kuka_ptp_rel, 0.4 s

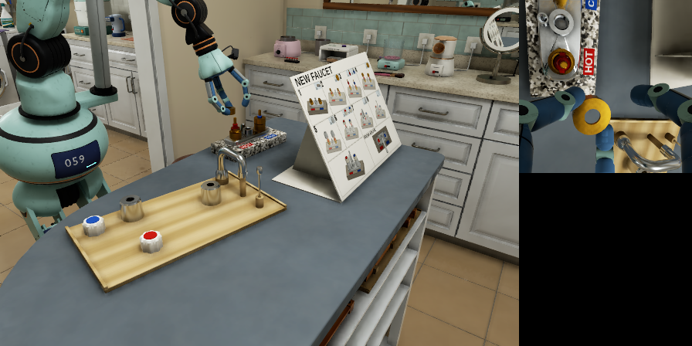R joints -27 16 111 -6 23 60, 468 242 993, 34 19 -92, 84 -51 21, 43, tips 0 -30 148, 30 17 147, -21 11 147. Torso joints 266. Camera 1140 -494 1292, -55 70 -45, 79 62 0

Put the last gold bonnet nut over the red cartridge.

PTP_REL {A1 -4.28, A2 1.84, A3 0.48, A4 1.02, A5 -1.72, A6 -2.62}
GRIP(27.4)
